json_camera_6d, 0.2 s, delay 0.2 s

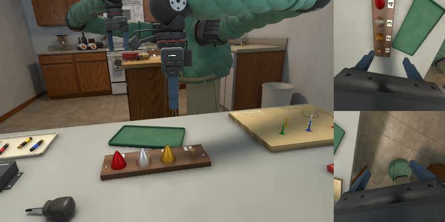R -210 -277 895, 5 94 35, -71 -21 67, 110. L 16 -32 505, 5 94 34, 0 -34 94, 80. Camera 1102, -5 -94 -35
{"right": {"position": [-0.210, -0.277, 0.895], "rotation": [-0.704, 0.277, -0.654, -0.709, -0.215, 0.672], "gripper": 0.110}, "left": {"position": [0.016, -0.032, 0.505], "rotation": [-0.999, 0.046, 0.016, -0.001, -0.338, 0.941], "gripper": 0.080}}

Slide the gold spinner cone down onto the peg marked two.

{"right": {"position": [-0.211, -0.276, 0.895], "rotation": [-0.704, 0.277, -0.654, -0.709, -0.214, 0.672], "gripper": 0.110}, "left": {"position": [0.018, -0.037, 0.509], "rotation": [-0.999, 0.049, 0.017, -0.001, -0.343, 0.939], "gripper": 0.080}}
